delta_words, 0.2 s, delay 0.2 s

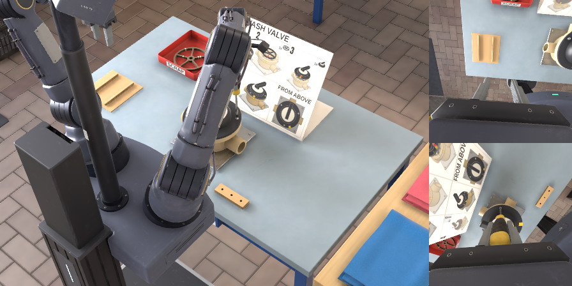R -5 1283 1447, 0 100 0, -16 0 -99, 29. L -408 1233 1617, 0 100 0, 76 0 -65, 46. Base. Camera 1540, -4 73 68, 100 5 0

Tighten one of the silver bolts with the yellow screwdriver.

R right 1 up 1 near 2 ccw 56 close 29 L right 0 B500500500
